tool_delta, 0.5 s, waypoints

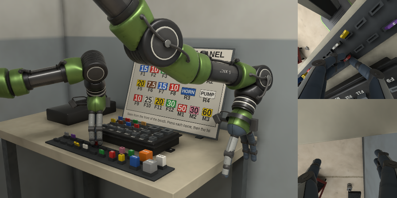R 239 371 844, 0 100 0, 66 0 75, 126, tips 0 -75 146, 12 74 147, -12 74 147. L -167 347 985, -1 98 -20, -5 20 98, 9, tips 0 14 146, 12 -13 146, -12 -13 147. Base. Camera 376, 0 22 98, 100 1 0

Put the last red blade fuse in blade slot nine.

L500499499491497499501t500500500i500500500m500500500 B500500500
